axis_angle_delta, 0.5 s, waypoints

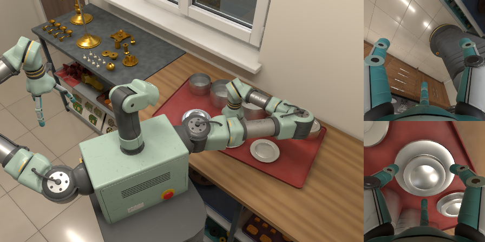R 214 -497 852, 0 0 -100, 65 76 0, 113, tips 0 -65 146, 56 32 147, -56 32 147. L 412 186 1116, 0 0 -100, 0 -100 0, 142, tips 0 82 147, 71 -41 147, -71 -41 147. Base. Camera -542 122 1919, 61 -30 -73, -44 -90 0

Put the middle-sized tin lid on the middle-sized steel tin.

right position: 0.0 0.0 -1.8; rotation: -0.65 -0.74 -0.15 0.1; gripper: 11.4; thumb: 0.0 0.0 0.0; index: 0.1 0.0 0.0; middle: 0.0 0.0 0.0
left position: 0.0 0.0 0.0; rotation: -0.30 -0.88 0.37 0.1
base: 0.0 0.0 0.0
